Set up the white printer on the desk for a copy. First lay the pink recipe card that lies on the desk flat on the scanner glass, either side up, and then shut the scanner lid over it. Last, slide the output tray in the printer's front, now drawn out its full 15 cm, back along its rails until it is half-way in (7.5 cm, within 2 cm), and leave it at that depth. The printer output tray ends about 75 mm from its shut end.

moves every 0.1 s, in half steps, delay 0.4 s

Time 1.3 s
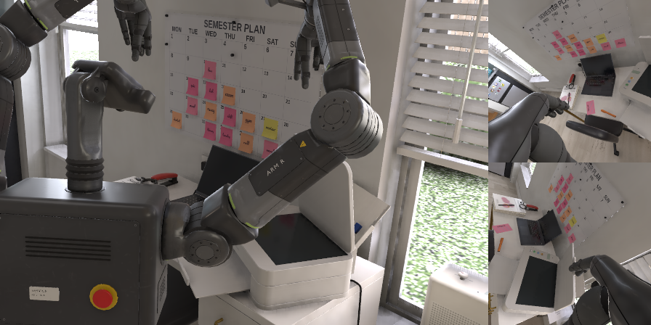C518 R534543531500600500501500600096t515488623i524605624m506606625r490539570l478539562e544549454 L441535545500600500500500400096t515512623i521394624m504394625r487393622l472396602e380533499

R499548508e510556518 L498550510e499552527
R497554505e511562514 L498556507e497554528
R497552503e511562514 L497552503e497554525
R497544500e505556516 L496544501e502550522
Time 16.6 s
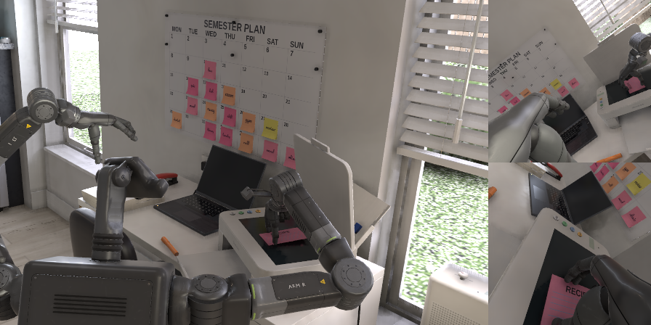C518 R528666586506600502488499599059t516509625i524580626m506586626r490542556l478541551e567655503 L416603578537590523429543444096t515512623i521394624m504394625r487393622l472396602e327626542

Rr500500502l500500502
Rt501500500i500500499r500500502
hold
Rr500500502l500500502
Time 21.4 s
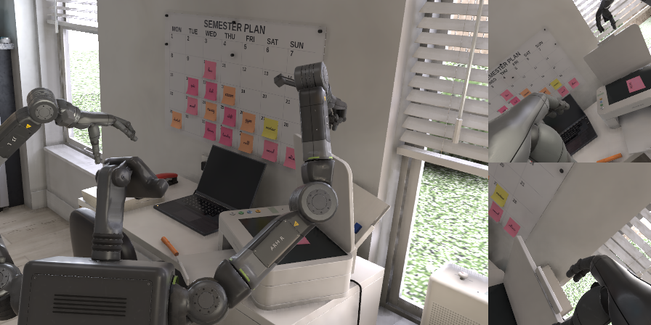C518 R559586588512597519554477581075t515502625i524592626m506592625r490540566l478539560e545612520 L416603578537590523429543444096t515512623i521394624m504394625r487393622l472396602e327626542

R503526500501496502500e522524489
R510546500501494502500
R510556500501492502500
R495554497501492502500
R475542492500494503500
R456524484
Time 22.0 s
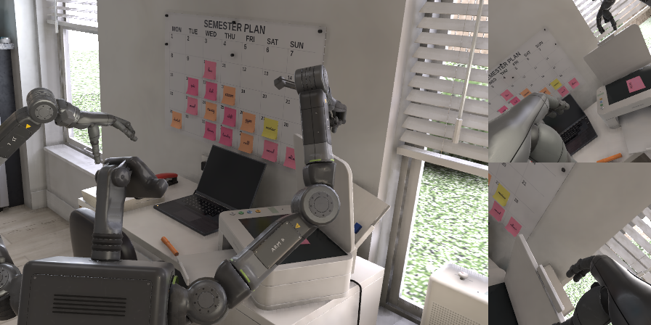C518 R559590588511597520553477582075t515502625i524592626m506592625r490540566l478539560e549617518 L416603578537590523429543444096t515512623i521394624m504394625r487393622l472396602e327626542

R445512480
R437510479i500499500
R431514479500500503500e503504497
R423520475e503502495
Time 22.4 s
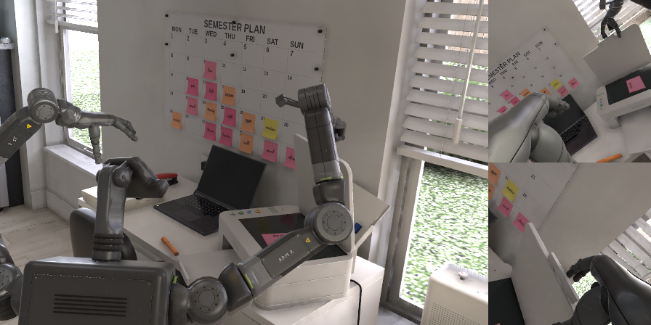C518 R557601587509597521549477584075t515502625i524592626m506592625r490540566l478539560e555625516 L416603578537590523429543444096t515512623i521394624m504394625r487393622l472396602e327626542

R419528470498498504500i501498500e504500492
R418536472498498504500e506500485
R419544473498500504500e505498483
R419552473498500504500i501497500e504500486
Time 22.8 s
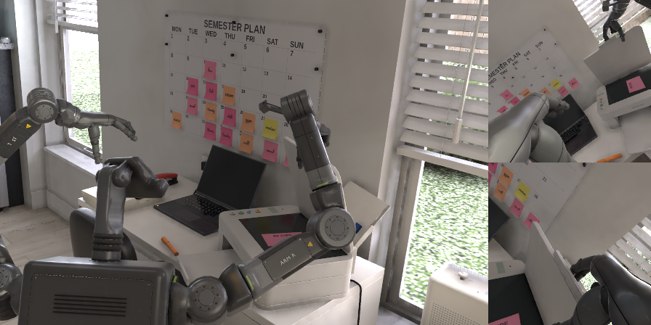C518 R544605583509597521550478584076t515502625i523593626m506592625r490540566l478539560e556626515 L416603578537590523429543444096t515512623i521394624m504394625r487393622l472396602e327626542

R424558474e503504495
R431562476498498504500e504510499
R434570476498498504500e505514503
R441574481498500504500e505516506
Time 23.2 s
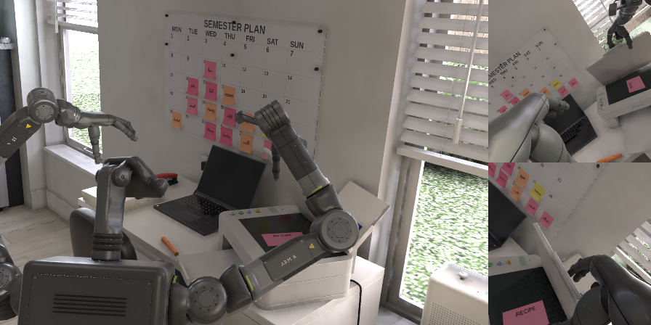C518 R528614576507598520550479584075t515502625i524593625m506592625r490540566l478539560e557626512 L416603578537590523429543444096t515512623i521394624m504394625r487393622l472396602e327626542

R446576482498500504500e505516506 L500500497t500498501i500502501m500503500r500503500l500502501
R457574486e507518505 L505518493498504501500t500492501i500508501m500508500r500509500l500506503
R467568488498498504500e506516501 L514538489498508501500t500489501i500511501m500512500r500512500l500508504
R474564490i499500500 L523564484500514503500t500488500i500513500m500512500r500512500
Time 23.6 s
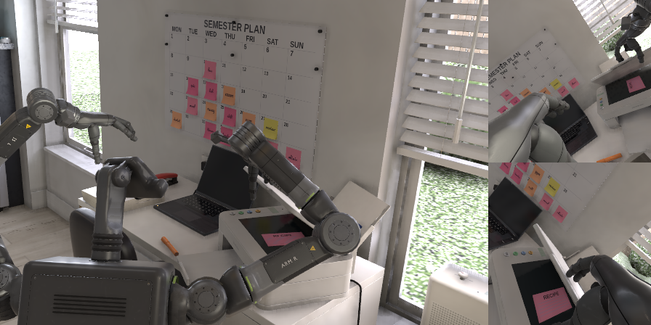C518 R514628571505598520550481585075t515502625i524591625m506592625r490540566l478539560e559629512 L416603578537590523429543444096t515512623i521394624m504394625r487393622l472396602e327626542

R481556492498500504500 L529582482500518503500t500488500i500511500m500512500r500512500l501504502
R485550494i499501500 L533592481499520506500t500488500i500512500m500512500r500512500l501507503
R488544494 L535592479499520506500t500486500i500512500m500512500r500512500l500512503
R491536495i500501500 L535592477498520504500t500487500i500511500m500512500r500512500l500509502e499544514
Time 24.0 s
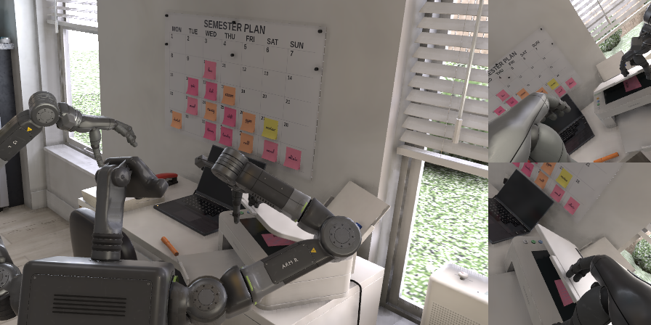C518 R505644568502598519550483585074t515502625i524590625m506592625r490540566l478539560e560632512 L418609577537591521427542446084t515503624i521404626m504404625r488404622l472402606e326630543

R492528496498500501500 L535592477498520504500t500496500i500501500m500501500r500505500l500510500
R495522497 L534592478498520504500t501488498i500506499m500503499r500505500l500508500
R495520497 L536594478501520504500t500499500i500503500m500504500l500503500
R497516497 L536592478501518504500t500499500i500502500m500501500l500503500
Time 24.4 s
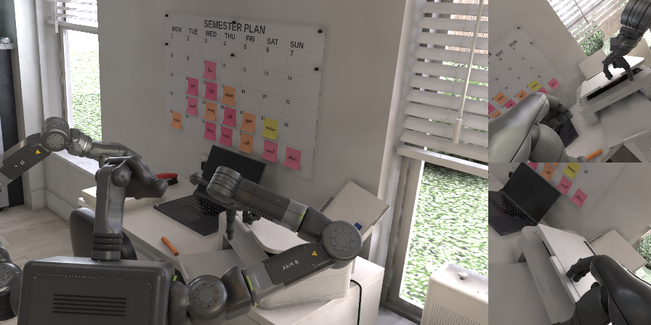C518 R503654567501598518550484585075t515502625i523591625m506592625r490540566l478539560e561636513 L426629573536592515418539457053t515487624i521420625m504418625r488418622l472413609e325640547

R499510498 L535592479498518504500t500490499i500506500m500504500l500502500e515544516
R499506498 L535592479498516504500t500501500i500501500m500502500l500501500e517544515
R499506498 L538592480500514503500t500495499i500504499l500501500e520544515
R499506498m500499500 L540590483t499506501i500498500
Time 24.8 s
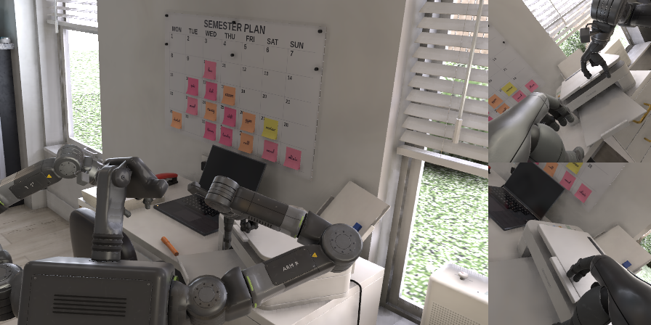C518 R502660566501598518551485585075t515502625i523592625m506592625r490540566l478539560e561637513 L434649569535593510412536469040t516479624i521425625m504424625r488425622l472421609e327649551

R497506497 L541588484500504500500
R496506498 L533570486500502500500
R496506498 L524550488t500502500
L512526493
